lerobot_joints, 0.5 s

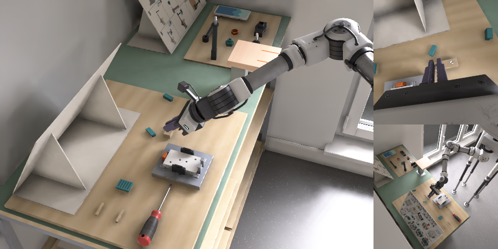R joints 58 94 -107 105 -137 47 72, 883 -63 908, 73 0 -69, -1 -100 -1, 8. Torso joints 675. Base. Camera 500 813 1841, 25 -67 -70, -94 -34 0
{"j1.pos": 57.9, "j2.pos": 94.2, "j3.pos": -107.2, "j4.pos": 105.1, "j5.pos": -136.7, "j6.pos": 47.1, "j7.pos": 72.4, "grip.pos": 7, "t1.pos": 675.1, "forward.pos": 0.0, "left.pos": 0.0, "turn_left.pos": 0.0}

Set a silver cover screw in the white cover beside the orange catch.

{"j1.pos": 50.9, "j2.pos": 93.8, "j3.pos": -104.3, "j4.pos": 115.7, "j5.pos": -140.9, "j6.pos": 62.0, "j7.pos": 84.0, "grip.pos": 0, "t1.pos": 680.7, "forward.pos": 0.0, "left.pos": 0.1, "turn_left.pos": 0.0}
